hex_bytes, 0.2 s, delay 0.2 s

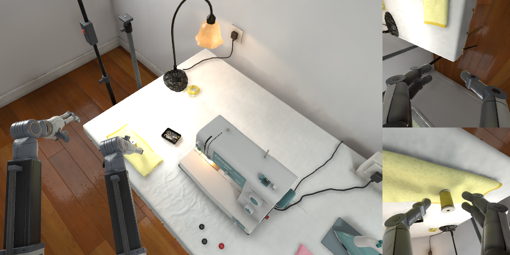R -241 1027 595, 8 85 52, -92 -14 37, 59, tips 0 -39 146, 12 38 146, -12 38 146. L -480 912 620, 14 78 61, -60 55 -58, 55, tips 0 37 145, 12 -36 146, -12 -35 146. Camera 1072, 2 83 56, 100 -2 0

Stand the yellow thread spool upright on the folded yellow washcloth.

81A8396AC8008008008708008008008008008008008008008008008008008008008EF800800800800800800800800800
